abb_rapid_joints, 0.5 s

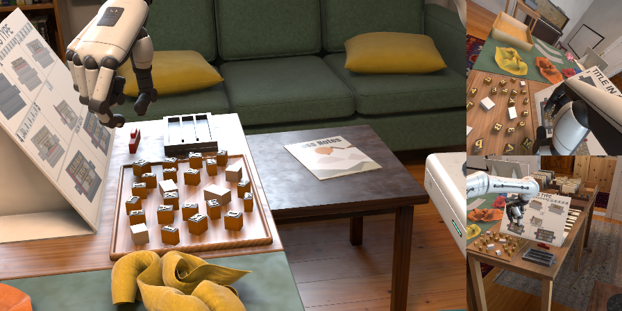R joints 8 29 77 16 79 -106, 705 41 119, -1 0 -100, 46 89 -1, 23, tips 23 33 156, 25 93 156, 9 62 105, -14 57 94, -31 55 85. Torso joints 370. Camera 503 997 474, 4 -91 -40, -100 -2 -5
MoveAbsJ [8.2,28.5,76.8,15.8,78.8,-106.3], vmax, fine, tool0;
g_MoveTo 23.0;
Set_thumb [22.8,33.0,156.0];
Set_index [24.5,93.0,156.4];
Set_middle [8.6,61.7,105.3];
Set_ring [-14.2,57.4,93.5];
Set_little [-30.5,55.4,84.7];
Set_torso [370.1];

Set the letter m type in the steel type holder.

MoveAbsJ [8.3,32.7,71.7,14.4,82.9,-110.9], vmax, fine, tool0;
g_MoveTo 10.2;
Set_thumb [24.1,43.6,154.5];
Set_index [24.4,88.5,156.4];
Set_middle [8.6,61.8,105.4];
Set_ring [-14.3,57.5,93.5];
Set_little [-30.2,55.4,84.5];
